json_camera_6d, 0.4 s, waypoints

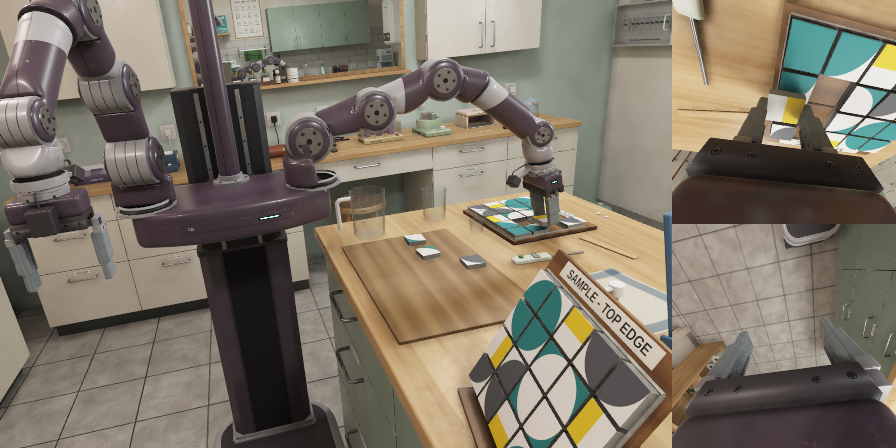R -392 75 703, 9 93 36, 97 -17 18, 94. L 537 -21 1213, 28 88 38, -24 -32 91, 45. Base. Camera 515, -9 -93 -35
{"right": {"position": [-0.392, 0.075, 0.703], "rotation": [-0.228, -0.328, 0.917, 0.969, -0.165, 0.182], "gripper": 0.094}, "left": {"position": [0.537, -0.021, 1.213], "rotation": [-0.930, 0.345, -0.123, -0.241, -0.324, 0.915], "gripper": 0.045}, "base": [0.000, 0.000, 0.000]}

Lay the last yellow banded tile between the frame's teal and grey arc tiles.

{"right": {"position": [-0.392, 0.075, 0.703], "rotation": [-0.228, -0.328, 0.917, 0.969, -0.165, 0.182], "gripper": 0.094}, "left": {"position": [0.568, -0.024, 1.232], "rotation": [-0.927, 0.355, -0.119, -0.240, -0.321, 0.916], "gripper": 0.039}, "base": [0.000, 0.000, 0.000]}
